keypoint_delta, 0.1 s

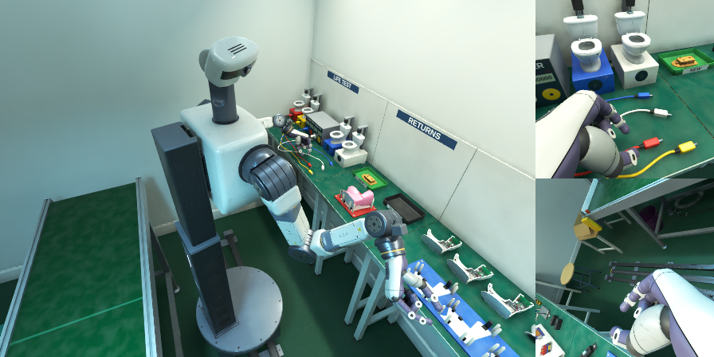R 359 643 303, 73 28 -62, -67 45 -58, 12, tips 15 28 124, 15 66 125, 6 43 74, -10 41 66, -22 39 59. L 185 835 1250, 22 82 -54, -93 0 -38, 12, tips 15 -28 124, 15 -65 125, 6 -44 74, -10 -40 66, -22 -39 59. Base. Camera 894, -1 63 78, 100 2 0

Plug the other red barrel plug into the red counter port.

R499500500504498502498502497t500500500i500500500m500500500r500500499l501500500 L502508497498500499506500503t500500500i499499500m500500500r500500500l501500500 B500500500
